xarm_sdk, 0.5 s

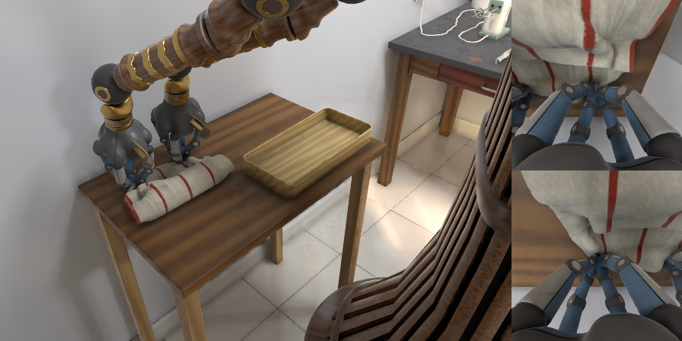R 684 -38 22, 16 -8 -98, 93 34 12, 0, tips 0 -9 181, 13 2 181, 0 11 184, -13 1 183. L 748 104 21, 16 -7 -98, -33 94 -12, 0, tips 0 12 180, 15 -1 180, 1 -7 183, -11 1 183. Base. Camera 123 756 679, 31 -73 -61, -93 -37 -4
right.set_servo_cartesian([684.3, -38.2, 22.3, 172.8, 7.1, 109.3])
right.set_gripper_position(0)
right.move_thumb(0.0, -9.1, 181.3)
right.move_index(13.2, 1.8, 181.0)
right.move_middle(0.0, 10.5, 183.7)
right.move_ring(-12.5, 0.7, 183.2)
left.set_servo_cartesian([748.1, 103.5, 21.5, -172.9, 7.1, -159.8])
left.set_gripper_position(0)
left.move_thumb(0.0, 12.1, 179.9)
left.move_index(15.0, -0.7, 179.7)
left.move_middle(1.1, -7.3, 182.6)
left.move_ring(-10.9, 1.1, 183.5)
base.move(0.0, 0.0, 0.0)

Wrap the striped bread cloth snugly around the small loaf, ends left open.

right.set_servo_cartesian([674.4, -31.9, 48.6, 172.8, 7.1, 109.3])
right.move_thumb(0.0, 0.0, 176.0)
right.move_index(1.3, 0.0, 175.5)
right.move_middle(-0.2, -4.2, 177.5)
right.move_ring(1.1, 0.0, 176.1)
left.set_servo_cartesian([736.8, 108.4, 46.3, -172.9, 6.8, -159.8])
left.move_thumb(0.0, 4.1, 176.9)
left.move_index(6.0, 0.3, 175.7)
left.move_middle(-0.2, 3.7, 177.0)
left.move_ring(0.1, 0.1, 175.5)
base.move(0.0, 0.1, 0.0)
